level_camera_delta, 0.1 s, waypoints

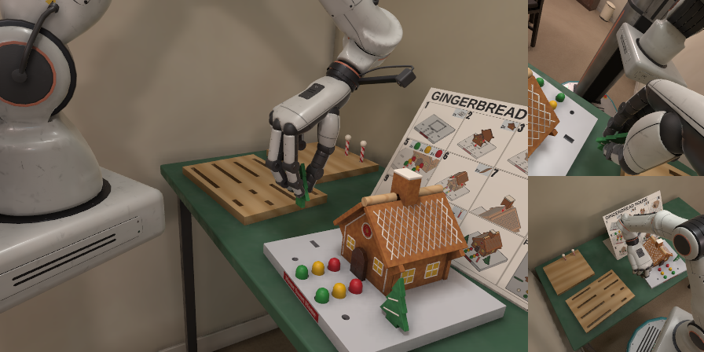R 76 286 682, -3 100 0, -90 -3 -44, 3, tips 21 54 176, 34 77 178, 8 78 177, -14 60 80, -31 60 73. Base. Camera 1181, 1 37 93, 100 -3 0

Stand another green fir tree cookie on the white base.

R522517453499498499497t501513495i498494498m500494497r500500500l501500500 B501500500
